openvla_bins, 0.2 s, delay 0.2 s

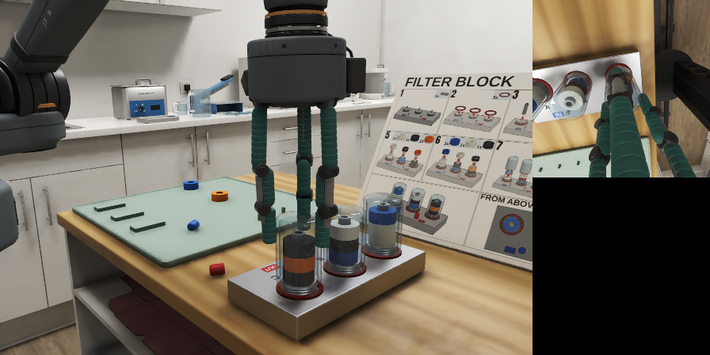R 36 55 492, 3 98 21, -26 21 -94, 50. Base. Camera 267, -2 -98 -22

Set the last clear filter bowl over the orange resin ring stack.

128 128 128 130 206 146 89 128 128 128
